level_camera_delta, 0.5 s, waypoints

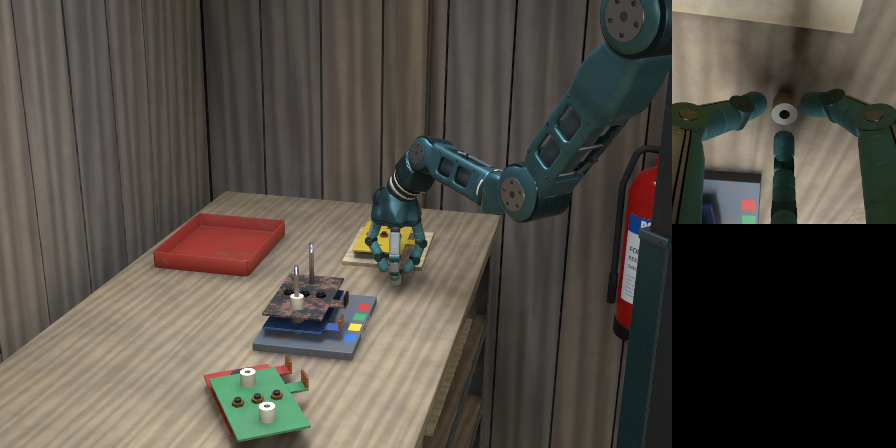R 109 675 1616, 0 100 0, 81 0 -59, 32, tips 0 -25 152, 21 12 152, -21 12 153. Base. Camera 1555, 0 34 94, 100 0 0

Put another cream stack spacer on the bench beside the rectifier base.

R491379487500496499501t500500500i500500500m500500500 B500500500
